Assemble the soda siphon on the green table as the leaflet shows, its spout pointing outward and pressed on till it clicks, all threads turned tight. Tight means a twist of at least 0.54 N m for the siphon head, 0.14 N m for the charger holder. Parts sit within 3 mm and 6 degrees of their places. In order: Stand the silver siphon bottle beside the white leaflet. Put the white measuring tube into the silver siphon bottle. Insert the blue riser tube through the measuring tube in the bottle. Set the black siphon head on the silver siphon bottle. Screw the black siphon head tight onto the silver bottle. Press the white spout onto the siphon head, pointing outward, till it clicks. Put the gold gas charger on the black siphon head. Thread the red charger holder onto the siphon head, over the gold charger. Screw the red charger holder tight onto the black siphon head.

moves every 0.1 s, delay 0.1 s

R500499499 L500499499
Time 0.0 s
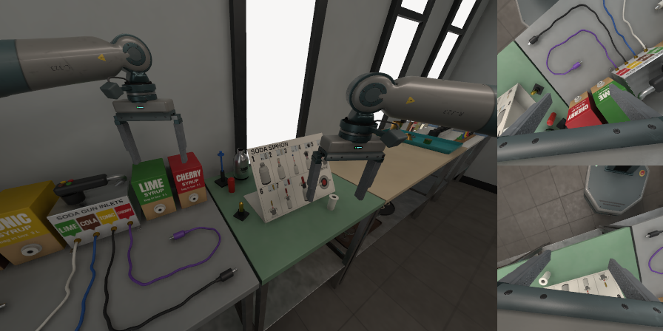C529 R558576340500600500400500495128e633521302 L433559361500600500400500495128e377507299

R500498499 L500498499
R500494499e499496502 L500494499e501496502
R500489499e499491502 L500489499e501491502
R499483499e499484502 L500483498e501485502
R500478498e499479501 L499478498e501480502
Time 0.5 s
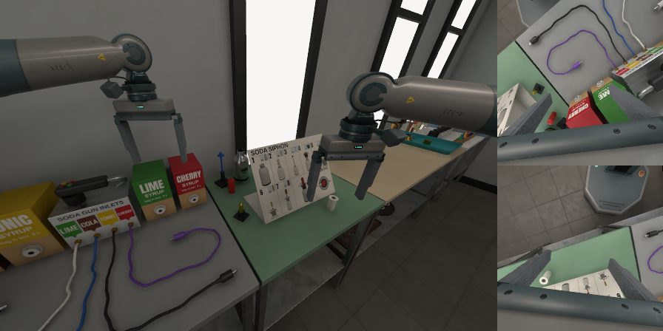C529 R558576340500600500400500495128e633521302 L433559361500600500400500495128e377507299

R500473498e499475501 L499473499e502476502
R500468499e498472501 L500468499e503472502
R500466499e498471501 L500466499e503471502
R499468499e498472502 L500468498e502472502
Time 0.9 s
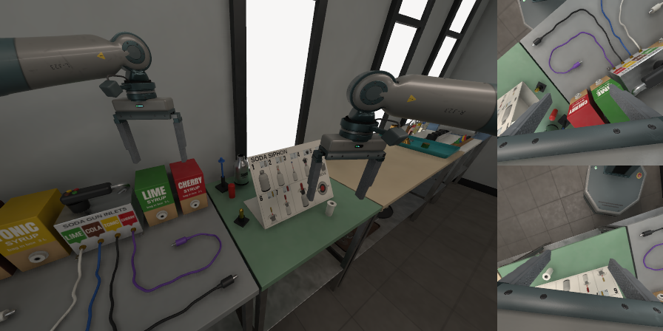C529 R558575340500600500400500495128e633521302 L433557361500600500400500495128e377506299

R499470499e499473502 L500471498e501473502
R499471499e499473502 L500471499e501473502
R500470499e499472501 L500471499e502472502
R500472499e499473501 L500471499e502473502
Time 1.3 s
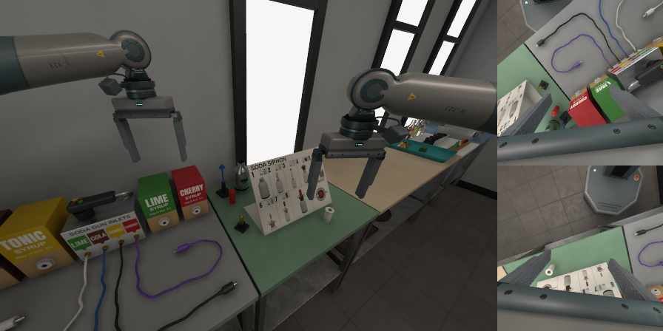C529 R558574340500600500400500495128e633521302 L433557361500600500400500495128e377506299

R500473499e499474501 L500473498e501475502
R500473499e499475502 L500473499e501475502
R500473499e499474502 L499473499e501475502
R500472499e499474502 L499472499e501474502
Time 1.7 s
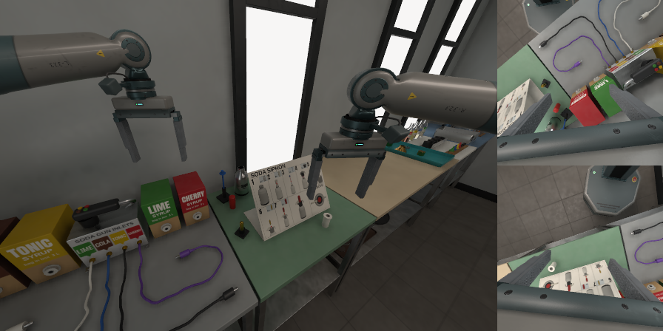C529 R558574340500600500400500495128e633521302 L433557361500600500400500495128e377506299

R500471498e499473501 L499471498e501473502
R500470498e499473502 L500471498e502473502
R499472498e499473502 L500472498e502473502
R499473499e499473502 L500473499e502474502
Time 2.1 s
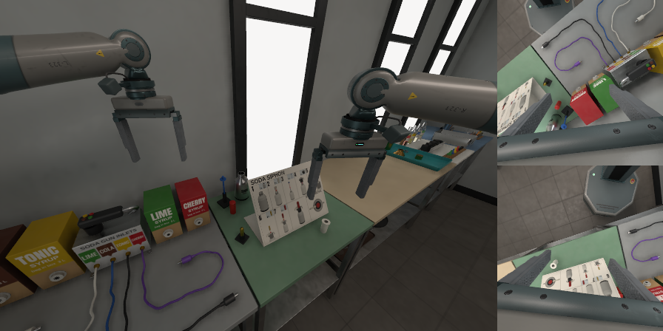C529 R558574340500600500400500495128e633521302 L433557361500600500400500495128e377506299

R499474499e499474502 L500473499e502474502
R500472499e499474502 L500472499e502474502
R500473499e499474502 L500473499e501475502
R500472499e499473502 L500472498e501474502
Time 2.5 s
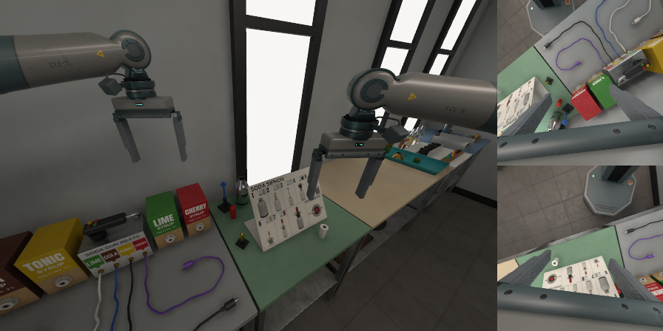C529 R558574340500600500400500495128e633521302 L433557361500600500400500495128e377506299

R500471499e499473502 L500471498e501474502
R500471499e499473502 L500471499e502473502
R500473498e499474502 L499473499e501474502
R500477498e500475502 L500477499e501475503
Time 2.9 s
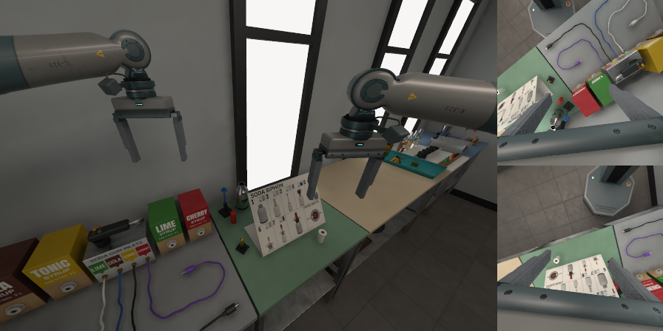C529 R558575340500600500400500495128e633521302 L433557361500600500400500495128e377506299

R500482498e500479502 L500482498e500480503
R500487499e499486502 L500488498e500487503
hold
hold
